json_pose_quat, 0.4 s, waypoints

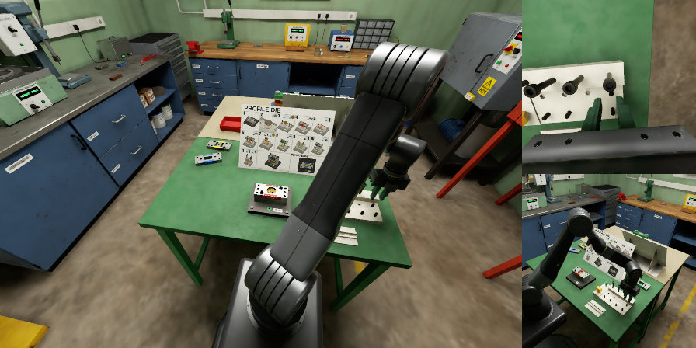R 467 -337 942, -1 1 -100, 2 -100 -1, 22. Base. Camera -88 13 1538, 70 13 -70, 18 -98 0
{"arm": {"position": [0.467, -0.337, 0.942], "rotation": [0.003, -1.000, -0.010, 0.004], "gripper": 0.022}, "base": [0.000, 0.000, 0.000]}

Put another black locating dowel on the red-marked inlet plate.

{"arm": {"position": [0.466, -0.342, 0.897], "rotation": [-0.001, -1.000, -0.010, 0.003]}}
